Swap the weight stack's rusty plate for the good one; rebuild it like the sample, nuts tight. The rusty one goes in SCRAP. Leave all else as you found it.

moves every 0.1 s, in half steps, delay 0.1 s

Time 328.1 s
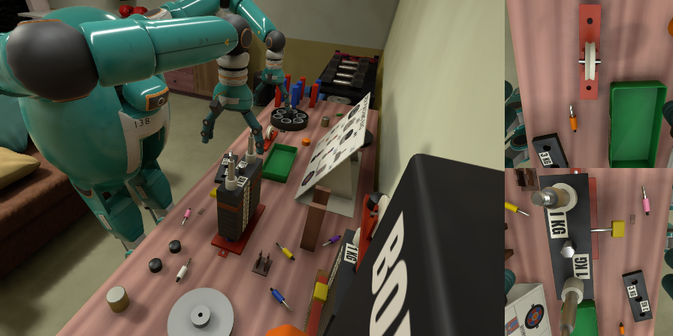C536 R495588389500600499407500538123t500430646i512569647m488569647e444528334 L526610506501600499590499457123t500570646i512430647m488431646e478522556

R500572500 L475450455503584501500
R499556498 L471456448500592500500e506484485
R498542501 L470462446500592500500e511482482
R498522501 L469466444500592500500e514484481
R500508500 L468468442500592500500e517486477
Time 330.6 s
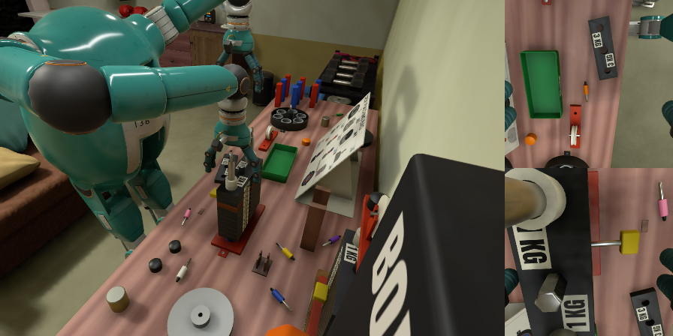C536 R495607389500600500407501538111t500435646i512563648m488562647e446538334 L495572452500600499407501538123t500570646i512430647m488431646e492506527

Rt500508500i500475500m500475500
Rt500508500i500475498m500475498
Rt500510500i500476496m500476496
Rt500513499i500476494m500476494
Rt500518499i500477492m500477492
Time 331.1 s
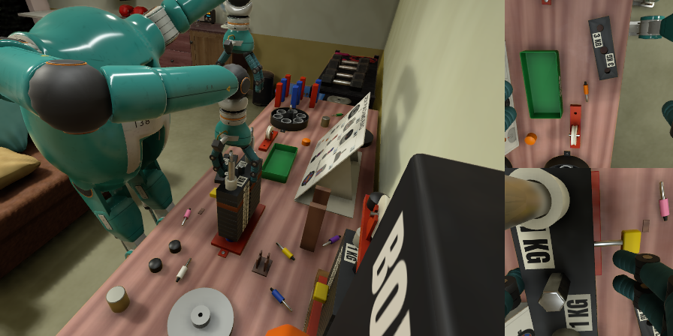C536 R495607389501600500407501538064t500442646i512524649m488524648e446538334 L496572452500600499407501538123t500570646i512430647m488431646e492506527

Rt500522498i500479491m500479491
Rt500526498i500479489m500479489
Rt500531498i500479489m500479489
Rt500535498i500479489m500479489
R498496501
R500492500
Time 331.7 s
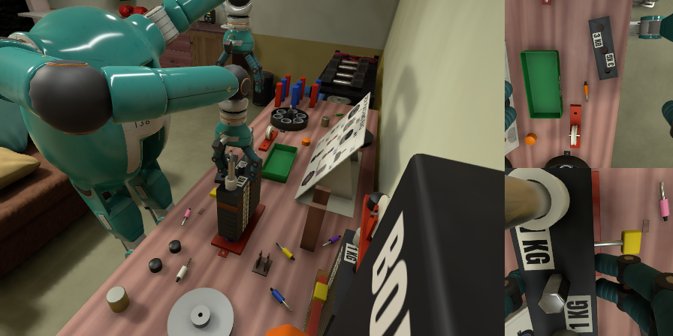C536 R495607389500600500407501538050t500444644i512510644m488510644e446538334 L496572452500600499407501538123t500570646i512430647m488431646e492506527

R500490500t500535497
R500486500
R500482500
R501480502
R501480502
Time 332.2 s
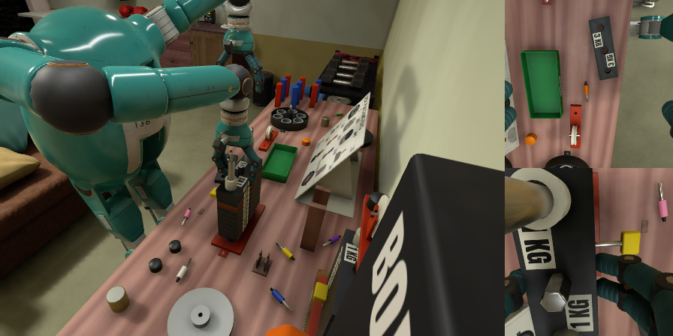C536 R495607389499600500407499538050t500444645i512511645m488511645e446538334 L496572452500600499407501538123t500570646i512430647m488431646e492506527

hold
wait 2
R501480502
R501476502498500497500
R501470502
R501458502
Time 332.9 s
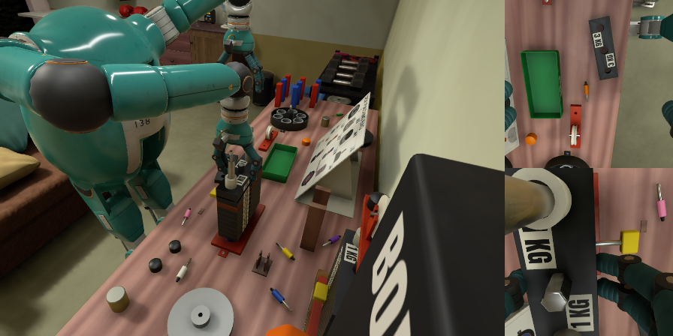C536 R496606389499600499407499538050t500445645i512511645m488511645e446537334 L496572452500600499407501538123t500570646i512430647m488431646e492506527

R501458502
R501464502
R498472501
R500470500
R501470502
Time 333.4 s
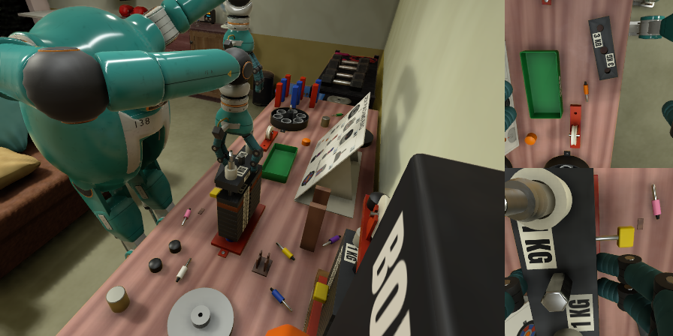C536 R496599389500600499407500538049t500445645i512512645m488512645e446534334 L496572452500600499407501538123t500570646i512430647m488431646e492506527

R501470502
R498474501
R498476501
R498482501
hold
